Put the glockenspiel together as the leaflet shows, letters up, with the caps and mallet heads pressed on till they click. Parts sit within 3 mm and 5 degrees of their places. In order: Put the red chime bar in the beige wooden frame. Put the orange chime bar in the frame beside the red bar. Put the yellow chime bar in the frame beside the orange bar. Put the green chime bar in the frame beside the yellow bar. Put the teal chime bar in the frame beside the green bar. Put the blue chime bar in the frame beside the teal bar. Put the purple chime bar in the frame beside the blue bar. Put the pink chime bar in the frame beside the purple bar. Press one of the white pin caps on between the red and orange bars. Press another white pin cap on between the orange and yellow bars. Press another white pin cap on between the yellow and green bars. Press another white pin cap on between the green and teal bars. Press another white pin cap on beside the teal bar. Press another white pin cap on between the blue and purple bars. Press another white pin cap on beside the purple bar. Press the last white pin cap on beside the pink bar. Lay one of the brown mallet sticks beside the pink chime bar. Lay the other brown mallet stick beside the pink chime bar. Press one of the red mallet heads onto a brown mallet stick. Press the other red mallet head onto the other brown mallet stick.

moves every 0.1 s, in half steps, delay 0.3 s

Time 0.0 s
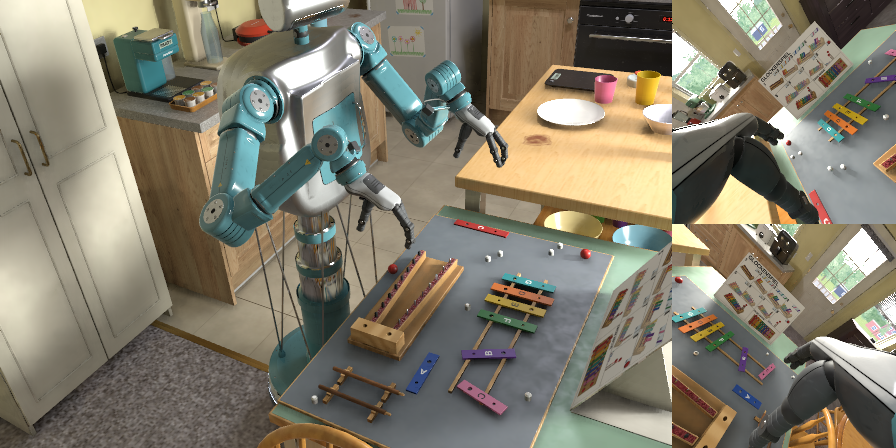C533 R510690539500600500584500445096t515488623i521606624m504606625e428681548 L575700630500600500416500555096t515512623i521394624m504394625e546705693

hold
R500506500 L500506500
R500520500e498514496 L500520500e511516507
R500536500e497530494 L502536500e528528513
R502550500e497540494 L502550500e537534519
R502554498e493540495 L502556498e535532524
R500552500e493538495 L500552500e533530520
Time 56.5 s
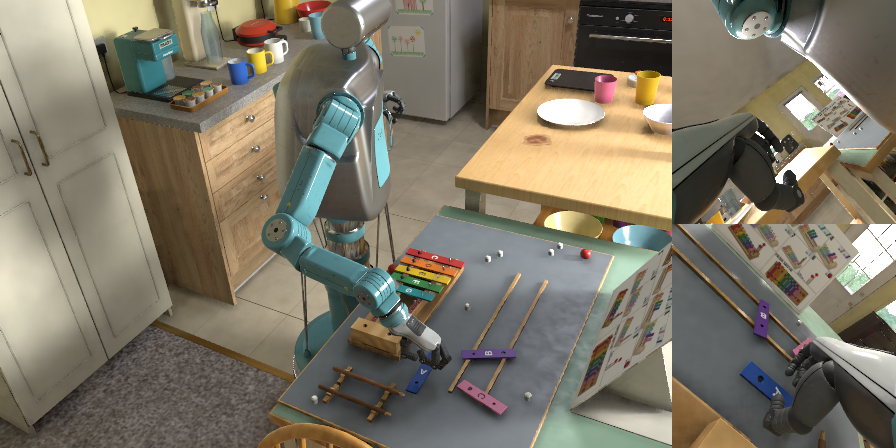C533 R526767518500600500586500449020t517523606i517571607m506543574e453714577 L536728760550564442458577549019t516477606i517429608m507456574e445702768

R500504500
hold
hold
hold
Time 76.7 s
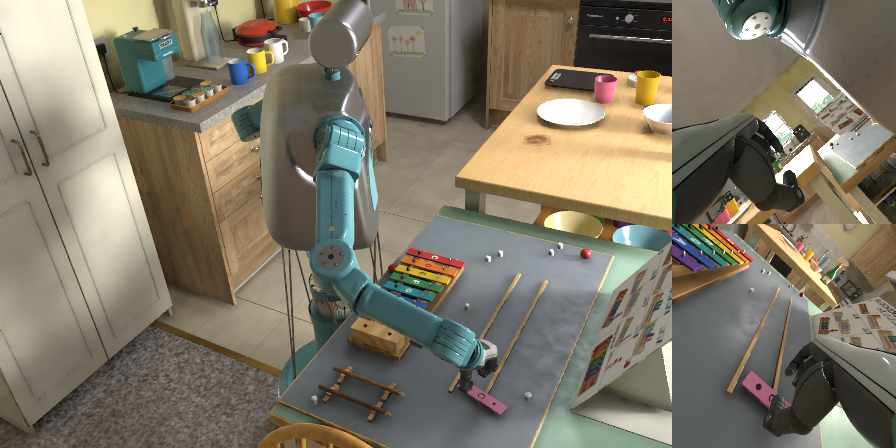C533 R552760497500600500574500568020t517522606i517571607m506544574e484698522 L508728732561564454449577539019t516477606i517429608m507456574e418702720

R500524500
R500512500
hold
hold
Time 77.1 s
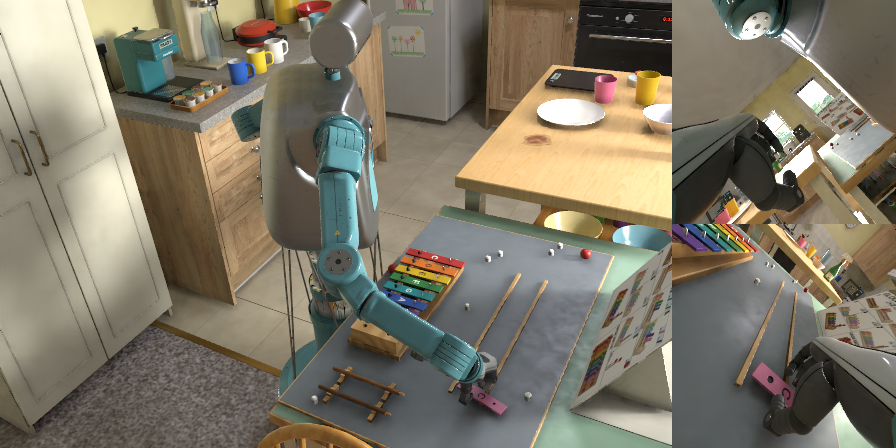C533 R552769497500600500574500568020t517522606i517571607m506544574e487701523 L508728732561564454449576539019t516477606i517429608m507456574e418702720

hold
Rt500505500i500495500
hold
Ri500495500
Ri501495500
Rt501501500i501495500
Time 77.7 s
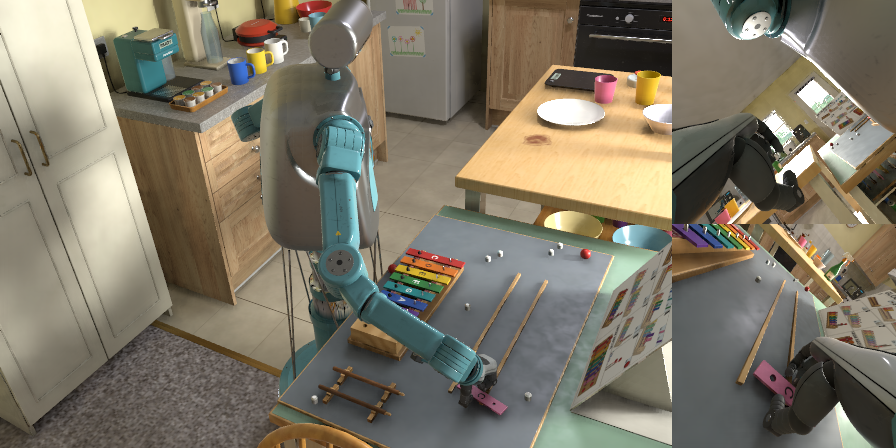C533 R552770497500600500574500568019t517523606i517570608m506544574e487702524 L508728732561564454449577539019t516477606i517429608m507456574e418702720

Rt500502500i500498500
Rt500501499i500499499
Rt500504498i500496498m500500497
Rt500505498i501494497
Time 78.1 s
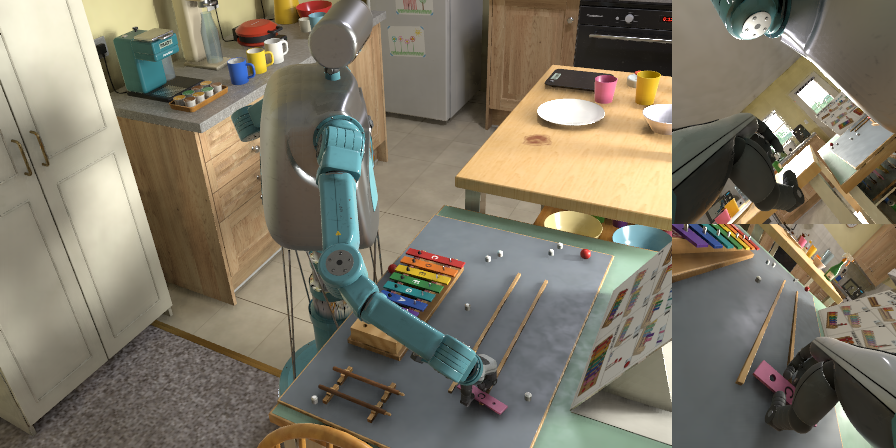C533 R552770497500600500574500568012t517527606i518564608m507544574e487702524 L508728732561564454449577539019t516477606i517429608m507456574e418702720

Rt500505498m500500497
R500494500t500507497i501491496m500500497
R498482502m500500497
R491466511m500500497
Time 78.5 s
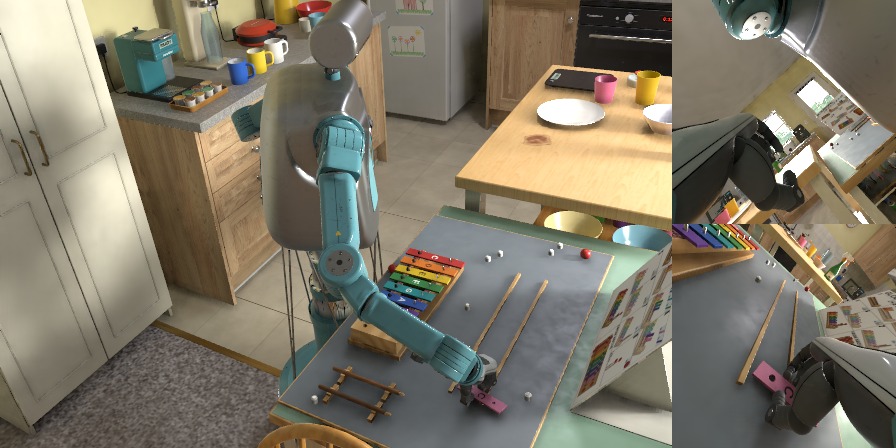C533 R552770497500600500573500568011t517528607i518564608m507544572e487702524 L508728732561564454449577539019t516477606i517429608m507456574e418702720

R477452527500496500500
R460454551500492500500m500500497
R443466574502490500500
R429478590502488500500m500500497e401502531
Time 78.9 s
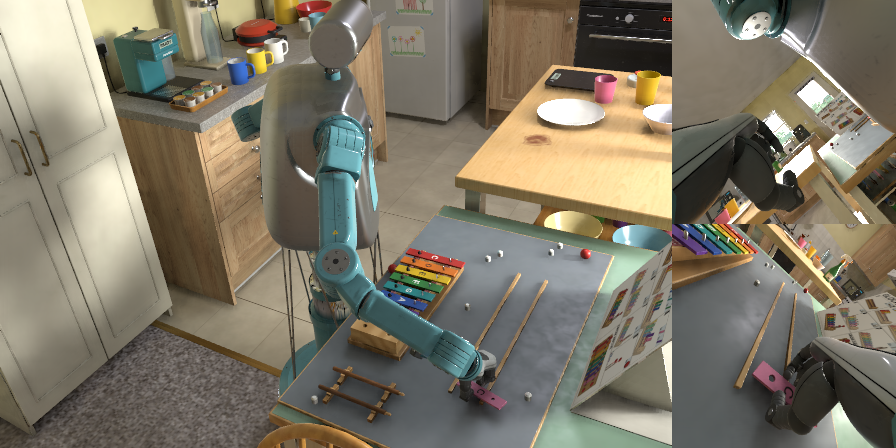C533 R551766498500600500573500568011t517528607i518564608m507544568e484701523 L508728732561564454449576539019t516477606i517429608m507456574e418702720

R420484599502486500500
R416488603502486502500
R417488605502486502500i501492497m500501498e414518565
R419488605502484500500e421528579
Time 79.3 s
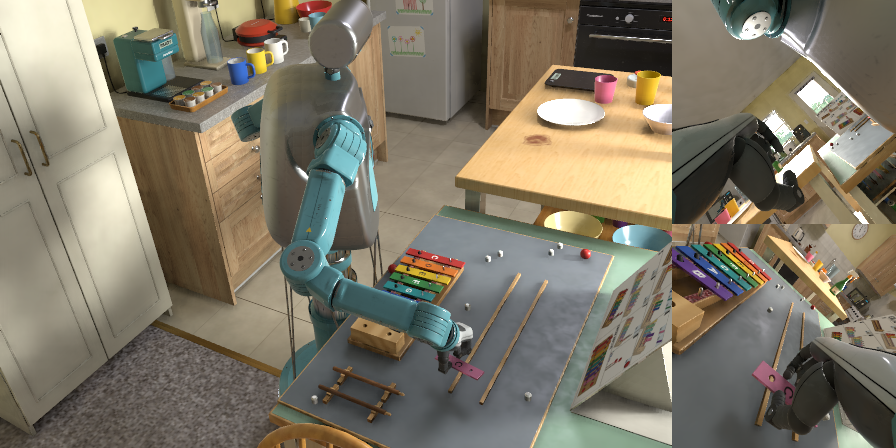C533 R540758512500600499569500573011t517528607i518564608m507544565e465700527 L508728732561564454449576539019t516477606i517429608m507456574e418702720

R419488605502484500500e429534592
R426488596502486502500e442538596
R438490583502490502500e455528586
R456498562502492500500e470520568
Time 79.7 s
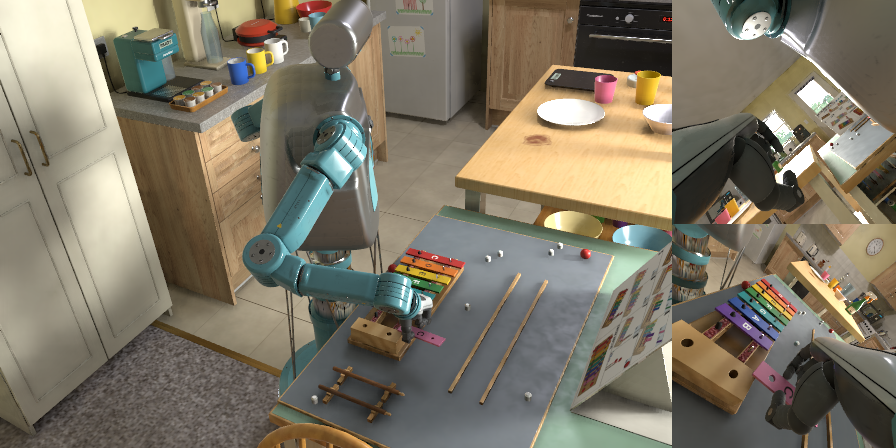C533 R522755534500600499560501580012t517528607i517564608m507545563e446703541 L508728732561564454449576539019t516477606i517429608m507456574e418702720

R473506538502494500500e486518548
R486512520e499514526
R495514507502498502500e502510512
R500510502
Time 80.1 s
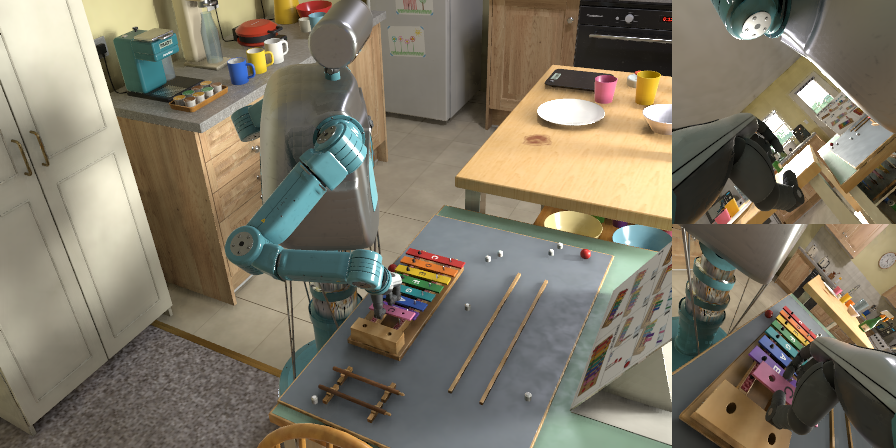C533 R508753551500600499554501584012t517528607i517564608m507545562e435708559 L508728732561564454449577539019t516477606i517429608m507456574e418702720

R500506500
R500502500
hold
hold
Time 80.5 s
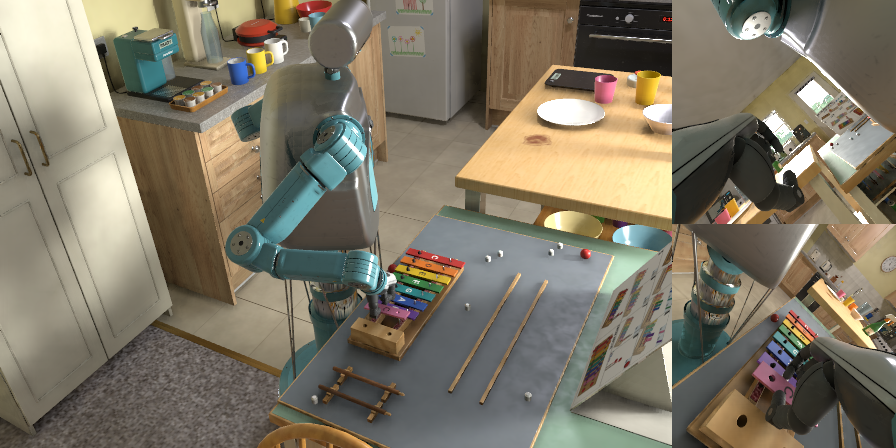C533 R506755554500600500552500585012t517528607i517564608m507545562e435710563 L508728732561564454449577539019t516477606i517429608m507456574e418702720

hold
R502506500495498511500
R504510499491496521500
R504510501492496519500
R502508502496498513500
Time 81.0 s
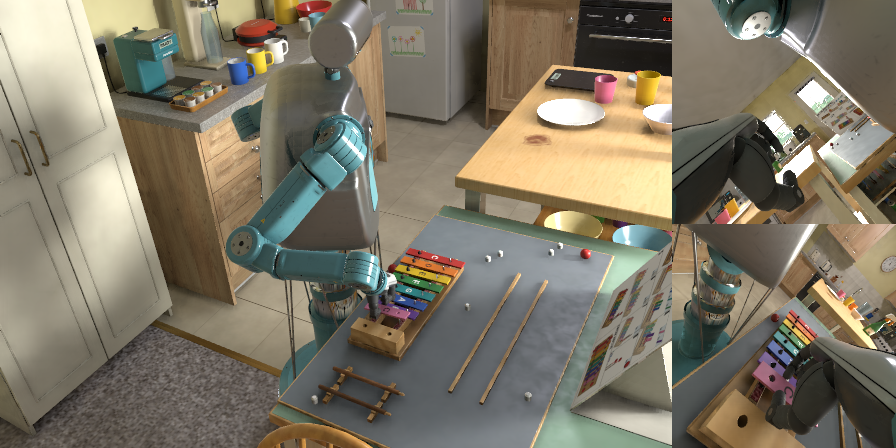C533 R506756554499600499552501585012t517528607i517564608m507545562e435711563 L508728732561564454449577539019t516477606i517429608m507456574e418702720

R500508500
R500508500
R500508500
R500508500
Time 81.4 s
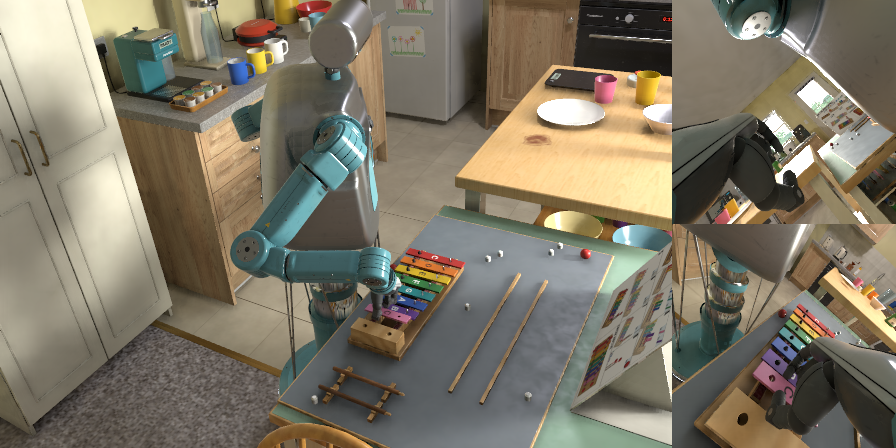C533 R507758554487599494550512586012t517528607i517564608m507545562e438710557 L508728732561564454449577539019t516477606i517429608m507456574e418702720

R500510500
R500510500
R500506500
hold
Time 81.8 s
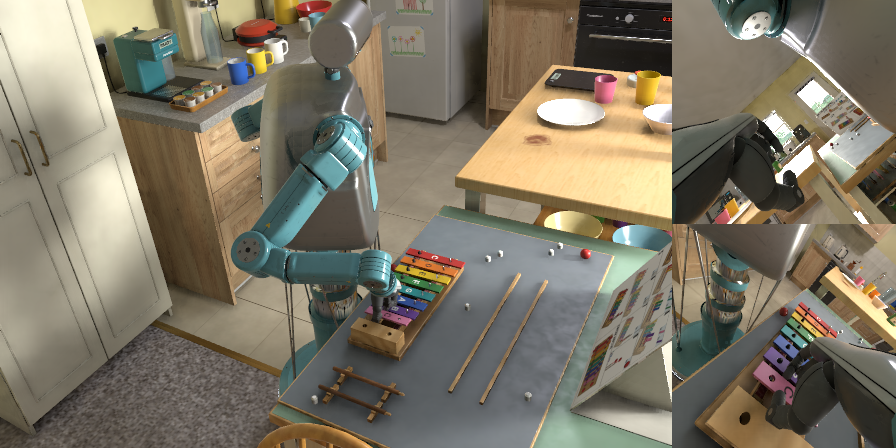C533 R506760554487599494549512586012t517528607i517564608m507545562e438711557 L508728732561564454449577539019t516477606i517429608m507456574e418702720

hold
R500502500t499505497i501493497
Rt500502499i501498499
Rt500499500i500501500
R502498502t500498500
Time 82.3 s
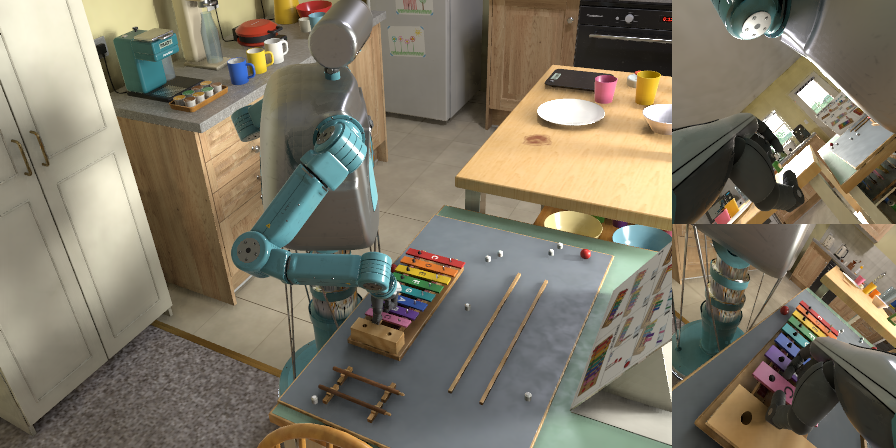C533 R506761553487599494550512586012t517528607i517564608m507545562e438711557 L508728732561564454449577539019t516477606i517429608m507456574e418702720

R502488502t500497500i500503500
R507476505t499496500i499505500m500499502
R524466513500502500500t499496500i499506500m500499506
R547464524500504500500
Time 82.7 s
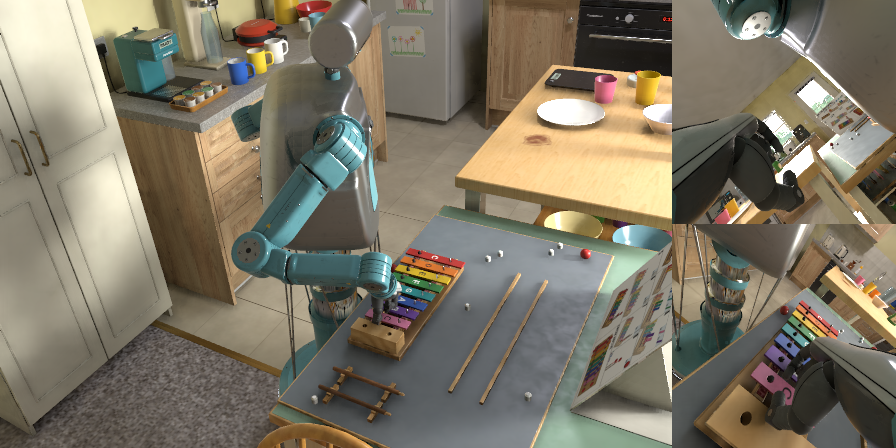C533 R507760554487599494550512586013t517527607i518565608m507545562e438711557 L508728732561564454449577539019t516477606i517429608m507456574e418702720

R574476539500508500500i500502499m500500506
R595490550500510498500i500500499m500500506
R608498557502514498500m500500505e591548470
R613500560502516498500t500501500e602552479
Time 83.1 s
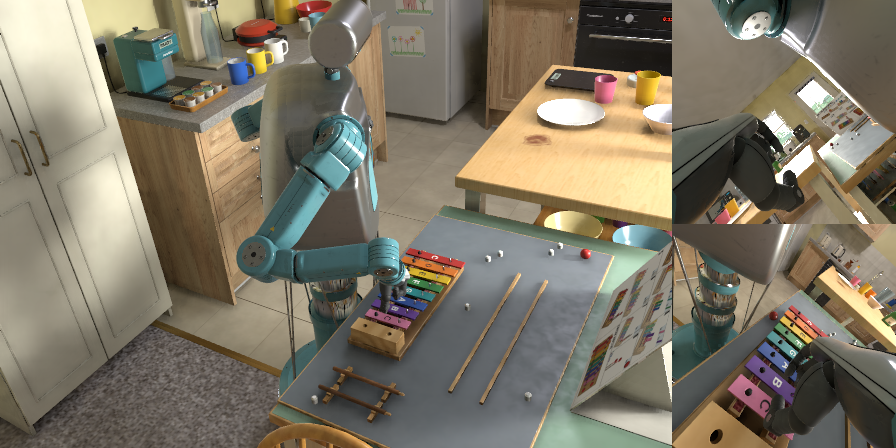C533 R514754558486599494551512585020t516522607i517571608m507544568e441712554 L508728732561564454449577539019t516477606i517429608m507456574e418702720

R615502562501518496500m500500502e607548486
R615502562501520496500e609542498
R615502562501522496500e611540514
R615502562501524494500e610536526
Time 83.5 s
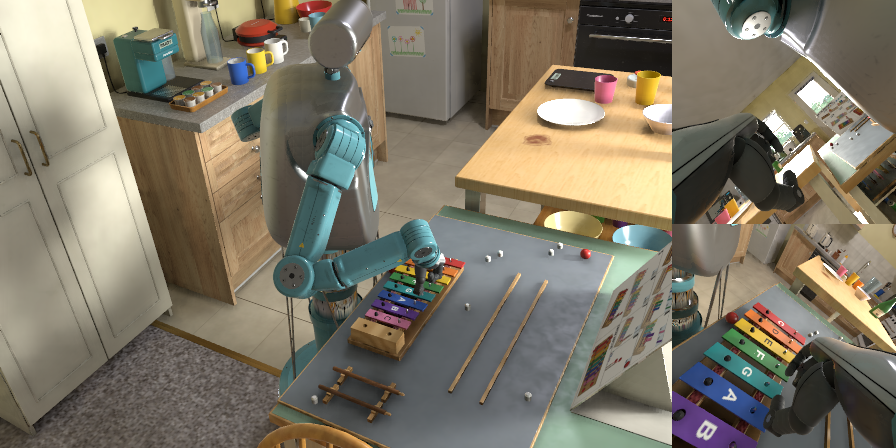C533 R537753570487599496560511579020t516523607i517571608m507544573e461721547 L508728732561564454449576539019t516477606i517429608m507456574e418702720

R615502564501526494500e606536541
R615500564501528494500e604530553
R615502564501530494500e599524562
R615502564501532494500e593516569
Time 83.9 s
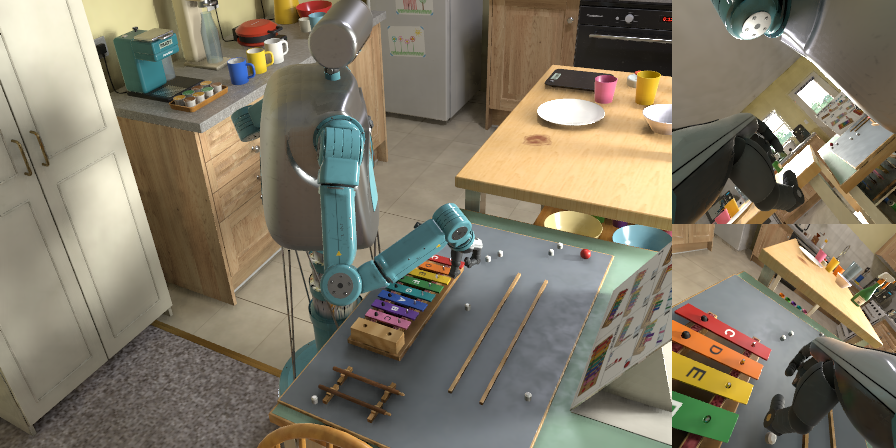C533 R561754584489599498573510568019t516523607i517571608m507544574e485729548 L508728732561564454449576539019t516477606i517429608m507456574e418702720

R615502564499534494500e588510575
R615502564499536494500
R615502564499538492500
R613502564499540492500e580482570
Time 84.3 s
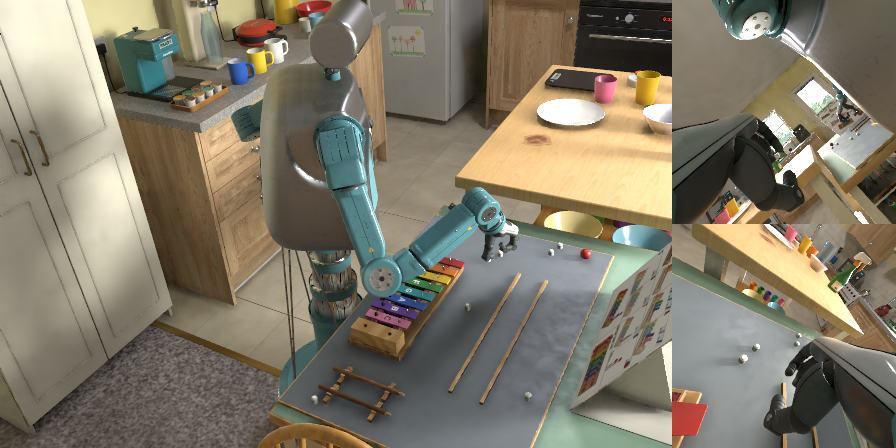C533 R586754597491600501586507550019t516523607i517571608m507544574e507734561 L508728732561564454449576539019t516477606i517429608m507456574e418702720

R611504566499542492500e585464548
R609504565497542492500e589448533
R596502554497538492500e581444532
R578504542497530494500e565448534
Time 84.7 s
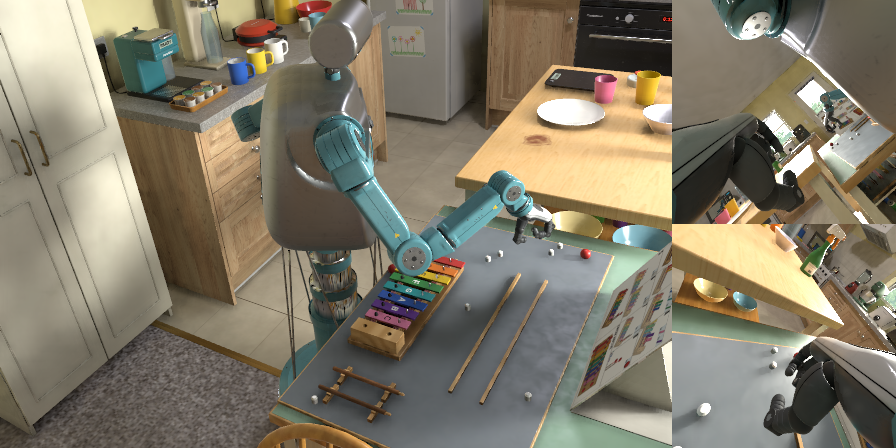C533 R610754611495600502597504523019t516523607i517571608m507544574e525732577 L508728732561564454449576539019t516477606i517429608m507456574e418702720

R550508530499520496500e542464527
R526512517500512498500e520482516
R509516507e505496507
R502514504e498502502
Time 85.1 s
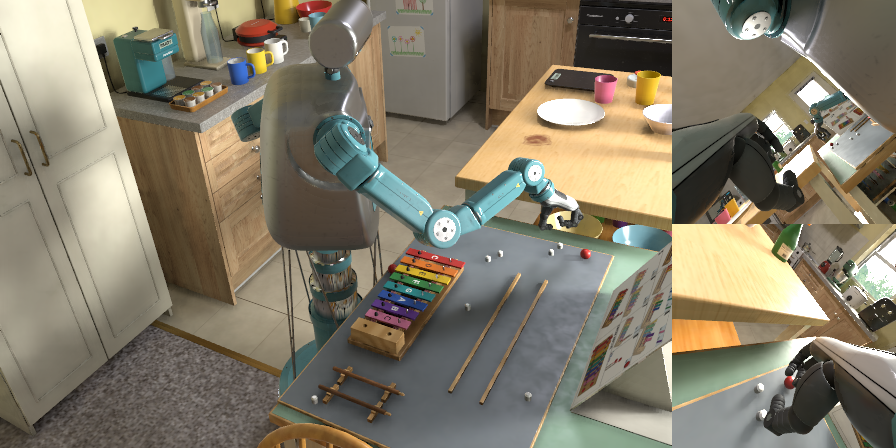C533 R629755621499600500600501498019t516523607i517571608m507544574e542721584 L508728732561564454449576539019t516477606i517429608m507456574e418702720

R500510502
R500506500
hold
hold
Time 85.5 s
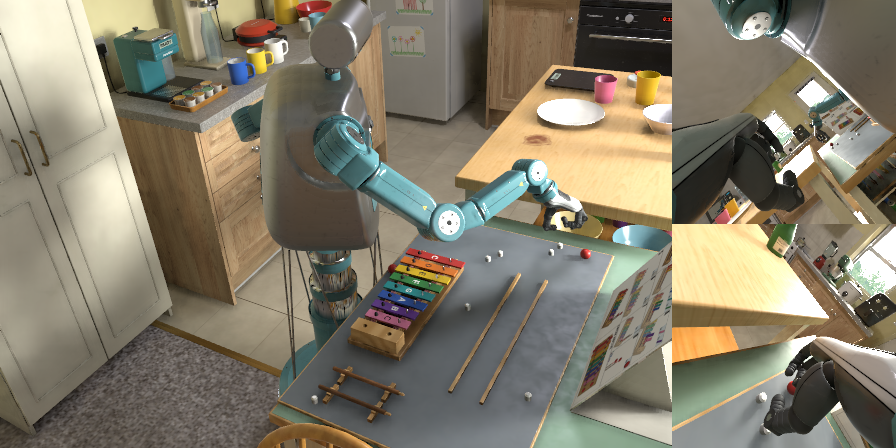C533 R632757623500600500600500494019t516523607i517571608m507544574e545718587 L508728732561564454449577539019t516477606i517429608m507456574e418702720

R498510498t500502499i500497500
R498522498t500501499i500499500
R498536498500502500500t501503499i501497499m500500498
R498544500t501503500i500497500m499500500
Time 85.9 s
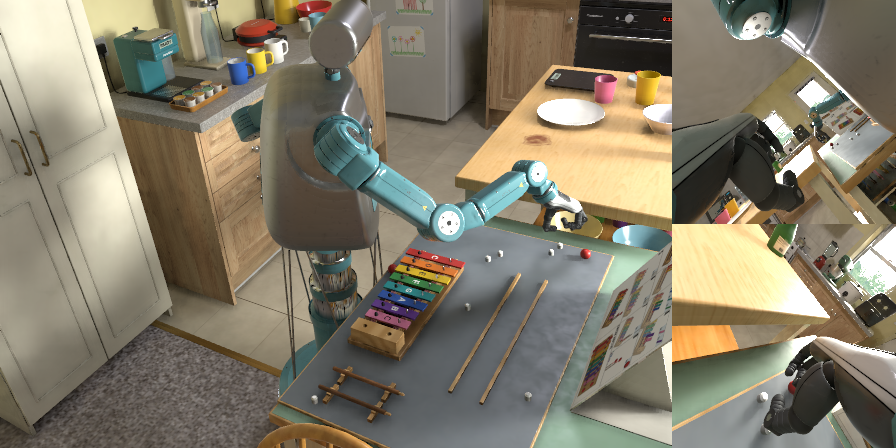C533 R632758623500600500600500495019t516523607i517571608m507544574e545719587 L508728732561564454449577539019t516477606i517429608m507456574e418702720

R498544500t500501500i500498500m499500500
R500536500m500500501
R500522500i500499500
R500512500t500503499i500496499m500500498
